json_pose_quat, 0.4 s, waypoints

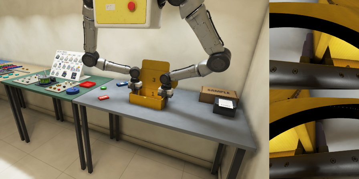R 209 -178 30, 0 -1 -100, -4 -100 1, 9. L 220 56 38, 0 -1 -100, -4 -100 1, 9. Base. Camera -758 -396 503, 84 39 -37, 43 -90 2
{"right": {"position": [0.209, -0.178, 0.030], "rotation": [0.003, 1.000, -0.021, 0.001], "gripper": 0.009}, "left": {"position": [0.220, 0.056, 0.038], "rotation": [0.005, 1.000, -0.022, 0.001], "gripper": 0.009}, "base": [0.000, 0.000, 0.000]}

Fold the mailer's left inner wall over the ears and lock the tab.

{"right": {"position": [0.209, -0.177, 0.029], "rotation": [0.003, 1.000, -0.021, 0.000]}, "left": {"position": [0.219, 0.059, 0.019], "rotation": [0.000, 1.000, -0.022, -0.001], "gripper": 0.008}}
